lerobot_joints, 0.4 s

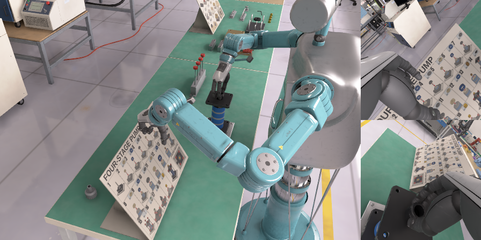R joints 66 41 -62 126 72 -71 7, 380 -57 1014, -2 2 -100, 34 94 1, 22, tips 14 26 124, 25 63 126, 7 64 125. L joints 64 70 -37 96 88 -76 2, 506 386 1108, -5 -13 -99, -94 34 0, 44, tips 15 -6 124, 15 -87 125, 6 -44 74. Torso joints 338. Base. Camera 191 1106 1783, 24 -75 -62, -95 -30 0
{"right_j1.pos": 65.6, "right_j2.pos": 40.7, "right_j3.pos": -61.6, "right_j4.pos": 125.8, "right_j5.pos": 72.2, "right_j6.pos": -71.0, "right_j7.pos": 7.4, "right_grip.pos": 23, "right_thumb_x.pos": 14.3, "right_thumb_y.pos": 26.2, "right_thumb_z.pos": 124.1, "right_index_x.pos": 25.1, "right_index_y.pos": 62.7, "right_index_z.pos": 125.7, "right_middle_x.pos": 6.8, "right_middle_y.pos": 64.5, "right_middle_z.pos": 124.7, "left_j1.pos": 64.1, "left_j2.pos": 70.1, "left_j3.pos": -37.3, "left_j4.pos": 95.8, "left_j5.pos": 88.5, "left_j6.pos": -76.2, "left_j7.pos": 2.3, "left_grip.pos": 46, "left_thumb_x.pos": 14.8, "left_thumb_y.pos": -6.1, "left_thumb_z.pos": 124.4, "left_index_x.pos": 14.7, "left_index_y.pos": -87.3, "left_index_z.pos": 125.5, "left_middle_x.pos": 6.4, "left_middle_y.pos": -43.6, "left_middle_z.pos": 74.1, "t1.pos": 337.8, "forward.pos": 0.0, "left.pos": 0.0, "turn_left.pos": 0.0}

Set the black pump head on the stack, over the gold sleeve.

{"right_j1.pos": 63.7, "right_j2.pos": 40.9, "right_j3.pos": -62.6, "right_j4.pos": 124.9, "right_j5.pos": 71.0, "right_j6.pos": -69.6, "right_j7.pos": 6.5, "right_grip.pos": 8, "right_thumb_x.pos": 18.4, "right_thumb_y.pos": 56.8, "right_thumb_z.pos": 112.4, "right_index_x.pos": 21.3, "right_index_y.pos": 45.3, "right_index_z.pos": 119.0, "right_middle_x.pos": 6.0, "right_middle_y.pos": 51.4, "right_middle_z.pos": 118.9, "left_j1.pos": 64.1, "left_j2.pos": 70.2, "left_j3.pos": -37.3, "left_j4.pos": 95.8, "left_j5.pos": 88.5, "left_j6.pos": -76.2, "left_j7.pos": 2.3, "left_grip.pos": 46, "left_thumb_x.pos": 14.8, "left_thumb_y.pos": -6.2, "left_thumb_z.pos": 124.4, "left_index_x.pos": 14.7, "left_index_y.pos": -87.5, "left_index_z.pos": 125.5, "left_middle_x.pos": 6.4, "left_middle_y.pos": -43.4, "left_middle_z.pos": 73.7, "t1.pos": 337.8, "forward.pos": 0.1, "left.pos": 0.1, "turn_left.pos": 0.0}
